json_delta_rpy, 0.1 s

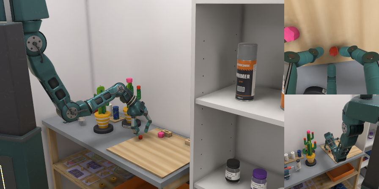R 430 -320 54, 5 -12 -99, -35 93 -13, 36, tips 0 -26 153, 23 13 153, -23 13 152. Base. Camera -993 -877 724, 89 34 -30, 35 -94 -3

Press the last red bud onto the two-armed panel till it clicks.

{"arm": {"position": {"x": -0.2, "y": 0.6, "z": -1.6}, "rotation": {"roll": 1.6, "pitch": 0.4, "yaw": -0.2}}}
